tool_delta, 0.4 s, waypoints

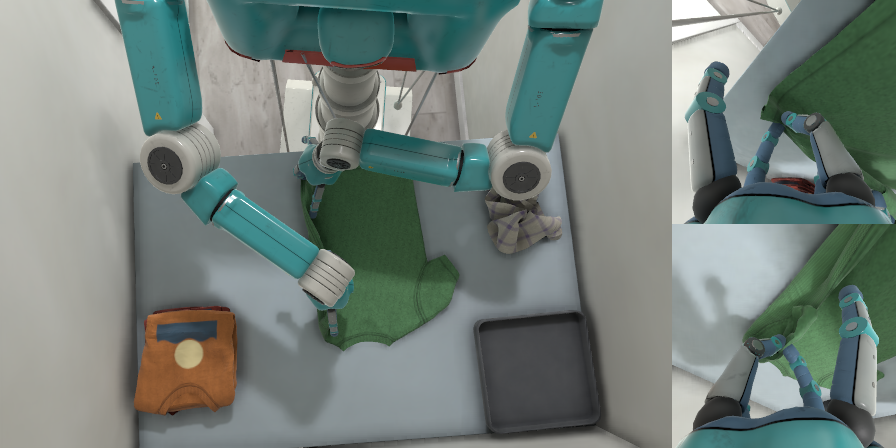R -9 1058 6, 3 99 -10, 100 -2 8, 0, tips 0 -6 124, 76 0 122, 0 7 122, -75 0 122. L -54 1089 243, -31 95 -4, 95 31 10, 0, tips 0 6 123, 75 0 122, 0 -7 124, -81 0 120. Base. Camera 1932, 0 99 13, 100 0 0

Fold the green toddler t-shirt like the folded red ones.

R502526515499494500500t500534468i501500500m500460455r500500500 L501510502513501500500t500468470i501500500m500543451r496500497
